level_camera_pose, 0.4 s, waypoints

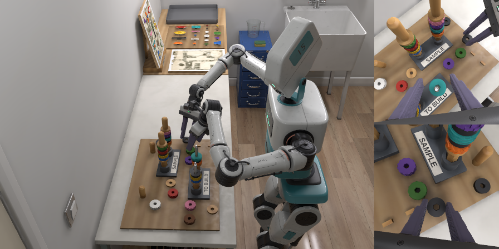R -52 1285 1511, -23 93 -30, -79 0 61, 43. L -12 1130 1290, -30 93 23, 61 0 79, 62. Base. Camera 1335, -2 62 78, 100 4 0
R487821628477593470421500561043 L497782572470593523561500579062 B500500500

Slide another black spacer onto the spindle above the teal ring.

R490805614477593470421500561033 L489767575477593529578500562062
